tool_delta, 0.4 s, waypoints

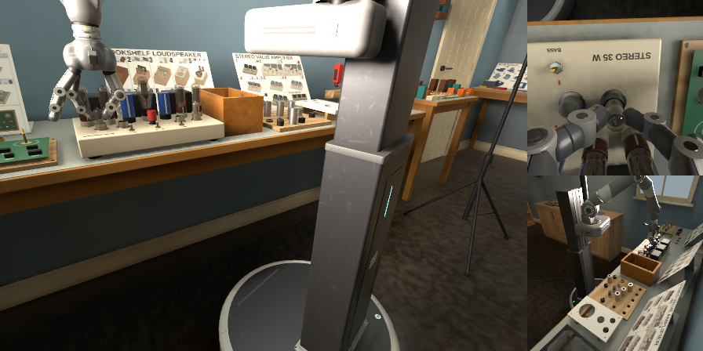R -440 158 745, -5 100 -3, -87 -6 -49, 14, tips 0 -19 175, 30 95 176, 0 18 177, -30 94 177. Base. Camera 1086, 1 41 91, 100 -4 0

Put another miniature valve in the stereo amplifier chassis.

R500500499500500500503t500497500i500500500m500502500r500500500 B500500500
